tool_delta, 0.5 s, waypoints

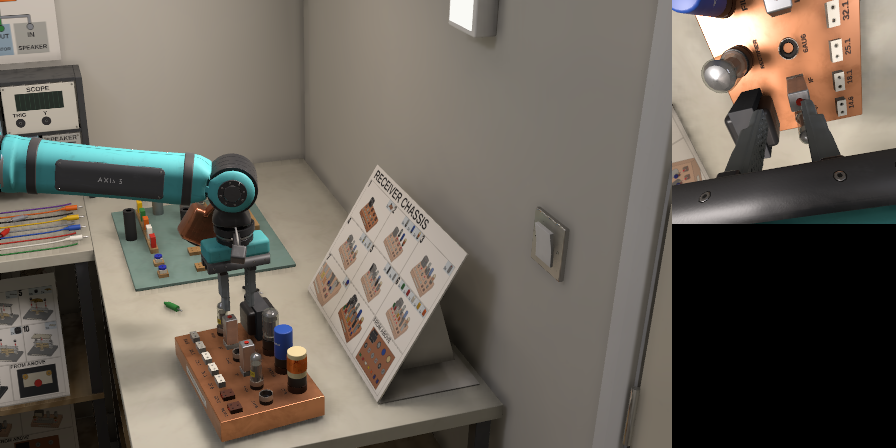R -171 818 1433, 0 100 -1, -92 0 -39, 33. Base. Camera 948, 0 42 91, 100 0 0

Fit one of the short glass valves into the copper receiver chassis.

R286479500501499503500 B500500500
